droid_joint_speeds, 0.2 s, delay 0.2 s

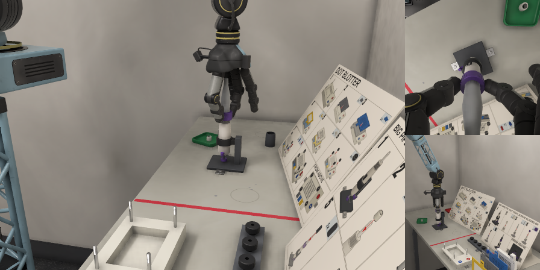R joints 57 33 0 118 0 28 -48, 364 -482 974, 0 0 -100, 99 -17 0, 31, tips 0 -29 175, 30 95 176, 0 26 178, -30 95 176. Torso joints 602. Base. Camera -500 -879 1250, 83 45 -34, 48 -88 0

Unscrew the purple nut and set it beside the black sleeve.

[0.42, 0.05, 0.51, -0.01, -0.59, 0.06, -1.54, 0.89, 0.000, 0.000, 0.000, 0.000, 0.000, 0.000, 0.000, 0.000, 0.000, 0.000, 0.000, 0.000, 0.000, 0.001, 0.000, 0.00]
